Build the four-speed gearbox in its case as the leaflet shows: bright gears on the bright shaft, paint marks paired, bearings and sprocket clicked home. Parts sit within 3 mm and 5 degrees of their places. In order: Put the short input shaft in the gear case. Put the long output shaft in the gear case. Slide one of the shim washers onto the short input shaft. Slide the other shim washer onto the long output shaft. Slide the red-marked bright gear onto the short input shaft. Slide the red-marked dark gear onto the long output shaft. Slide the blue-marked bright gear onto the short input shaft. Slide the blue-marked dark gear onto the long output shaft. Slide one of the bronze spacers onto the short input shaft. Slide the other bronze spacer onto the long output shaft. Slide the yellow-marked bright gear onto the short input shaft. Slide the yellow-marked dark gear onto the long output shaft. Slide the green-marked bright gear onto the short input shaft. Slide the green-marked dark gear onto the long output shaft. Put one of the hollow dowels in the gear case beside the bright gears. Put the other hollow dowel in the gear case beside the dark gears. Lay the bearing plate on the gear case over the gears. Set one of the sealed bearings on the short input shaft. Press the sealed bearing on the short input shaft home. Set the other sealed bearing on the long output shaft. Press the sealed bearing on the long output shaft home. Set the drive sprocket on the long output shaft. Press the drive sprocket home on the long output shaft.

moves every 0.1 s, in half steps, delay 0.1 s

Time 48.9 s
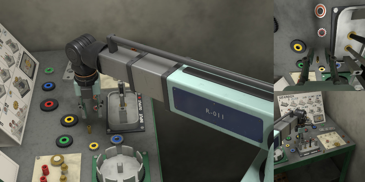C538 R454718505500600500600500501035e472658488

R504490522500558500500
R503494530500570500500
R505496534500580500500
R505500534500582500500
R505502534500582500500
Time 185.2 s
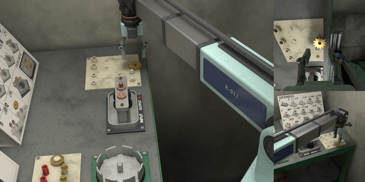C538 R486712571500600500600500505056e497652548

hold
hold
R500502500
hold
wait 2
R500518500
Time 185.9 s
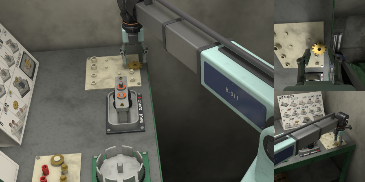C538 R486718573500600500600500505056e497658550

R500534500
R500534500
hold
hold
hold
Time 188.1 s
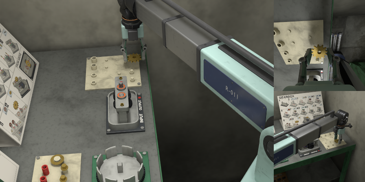C538 R486711571500600500600500505048e497652548

R485414409
R484430398
R482448388
R480460381
R479472377500498500500
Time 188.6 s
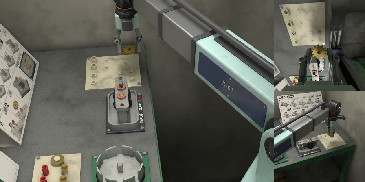C538 R483693552500600501600500505048e495637530

R480482375
R480494375
R480508381
R484522403
R489532431
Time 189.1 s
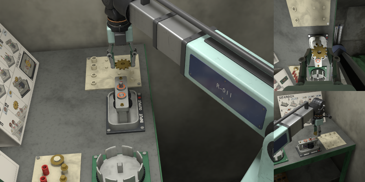C538 R478690526500600501600500506048e493634505

R495526463
hold
hold
hold
hold
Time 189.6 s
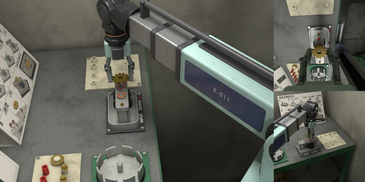C538 R477694517500600501600500506048e493638497

R500500500
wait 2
R500508500
R499518499
R499522499
R499522499
R500518500
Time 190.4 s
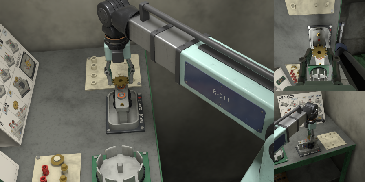C538 R477697517500600500600500506048e493640497

R500518500
R500512500
hold
hold
R500504500500500500510
R500504500500500500509
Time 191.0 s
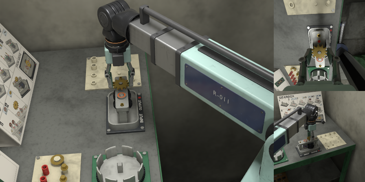C538 R477699517500600501600500506048e493642497

hold
hold
hold
hold
R500486500
R500474500499500499500
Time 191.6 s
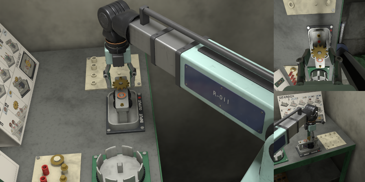C538 R477700517500600501600500506057e493643497

R500476500
hold
R500496500
hold
R500498500500500500465
hold
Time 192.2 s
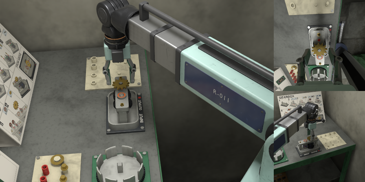C538 R477696517500600500600500506057e492640497

R500500500
hold
hold
hold
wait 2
R501508501
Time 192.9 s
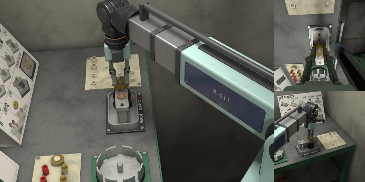C538 R477696517500600500600500506022e492640497

R501516501
R501522501
R500524500
R499530501
R499532501
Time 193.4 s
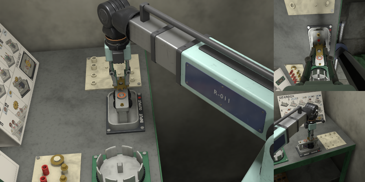C538 R477697517500600500600500506022e492641498

R499532501
hold
hold
R499514501
R499498501
R499494501
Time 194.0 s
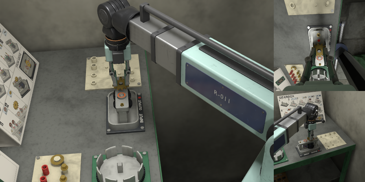C538 R477697517500600500600500506022e492641498

R500494500500500500535
hold
hold
hold
hold
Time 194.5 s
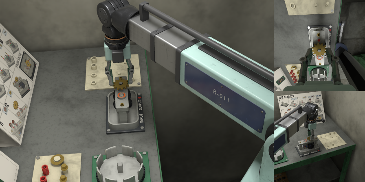C538 R477697517500600500600500506056e492640498

hold
R500502500
R500512500
R500520500
R500520500
hold
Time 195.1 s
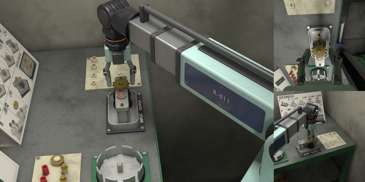C538 R477699517500600500600500506057e492641498

hold
hold
R500500500500500500460
R500500500500500500460
R500500500500500500460
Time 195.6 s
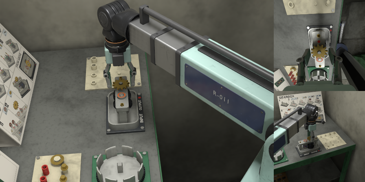C538 R477700517500600500600500506051e492643498

R500500500500500500490
R500500500500500500490
R500500500500500500490
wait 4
R500498500
R500494500
hold
hold
hold
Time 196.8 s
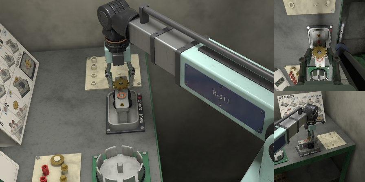C538 R477699517500600500600500506048e492642498

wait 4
R500502500
R500506500
hold
hold
hold
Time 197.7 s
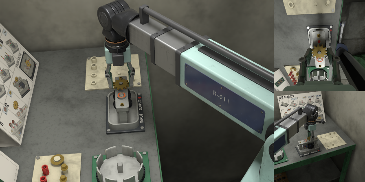C538 R477700517500600500600500506048e492642498

R500502500500500500510
R500502500500500500509
hold
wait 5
R500474500
R500446500
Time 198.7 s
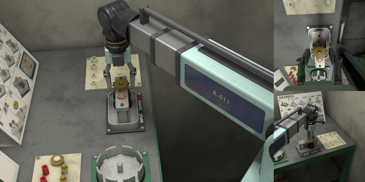C538 R477700517500600500600500506057e492643498

R500418500
R500404500
R500406500
R500418500
R500446500
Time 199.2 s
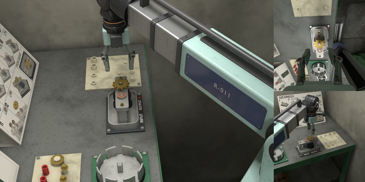C538 R477682517500600500600500506057e492630498

R500472500
hold
hold
hold
hold
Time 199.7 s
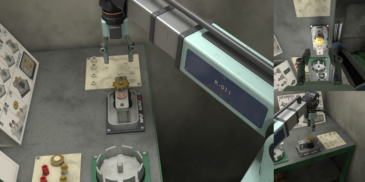C538 R477677517500600500600500506057e492624498

hold
hold
hold
hold
hold
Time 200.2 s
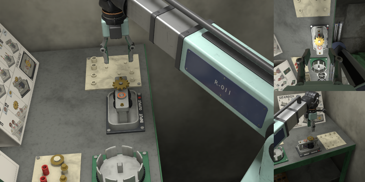C538 R477677517500600500600500506057e492624498

done
